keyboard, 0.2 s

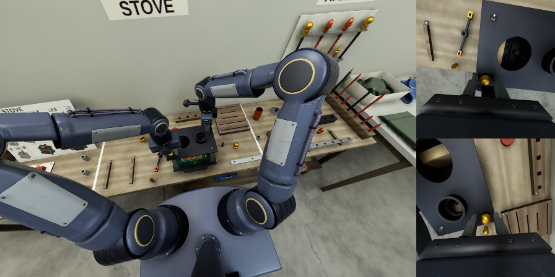R -4 559 427, 0 100 0, 2 0 100, 35. L -166 559 272, 0 100 0, 97 0 23, 35. Base. Camera 758, 0 85 53, 100 0 0

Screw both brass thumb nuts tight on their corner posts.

R> d1 r1 q25 L> f1 w1 q26
